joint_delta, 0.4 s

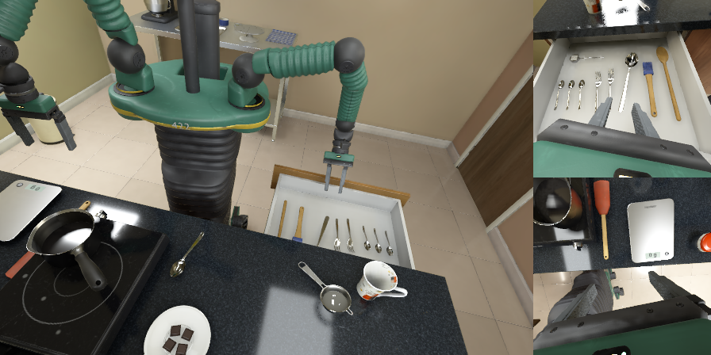R joints 23 8 -6 130 1 41 -29, 334 -342 356, 0 0 -100, 0 -100 0, 110. L joints 72 63 -25 109 86 60 -8, 189 570 149, 60 -4 -80, -33 -92 -21, 43. Torso joints 784. Base. Camera 934 259 881, -72 4 -69, -4 99 11

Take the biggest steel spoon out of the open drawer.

R500499500500500500499500 L421497528500514444695503 B500500500
